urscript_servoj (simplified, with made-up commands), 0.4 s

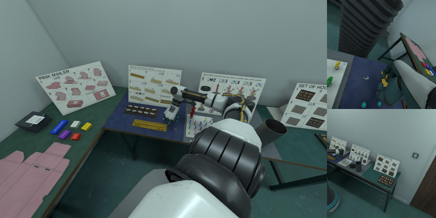R joints -11 69 97 105 -83 -93, 293 -434 44, -1 0 -100, -8 100 0, 4, tips 17 33 106, 18 61 108, 7 43 74, -10 40 66, -21 39 59. Torso joints 412. Base. Head -48 47. Camera 47 -66 664, 45 -51 -74, -75 -66 0
servoj([-0.1844, 1.2077, 1.6956, 1.8369, -1.4406, -1.6260])
rq_move(244)
set_thumb([0.017, 0.033, 0.106])
set_index([0.018, 0.061, 0.108])
set_middle([0.007, 0.043, 0.074])
set_ring([-0.010, 0.040, 0.066])
set_little([-0.021, 0.039, 0.059])
set_torso([0.412])
set_base([0.000, 0.000, 0.0000])
set_head([-0.8455, 0.8189])

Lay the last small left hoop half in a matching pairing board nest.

servoj([-0.1675, 1.1467, 1.7150, 1.7413, -1.6328, -1.8442])
rq_move(243)
set_middle([0.007, 0.044, 0.073])
set_base([0.000, 0.000, 0.0002])
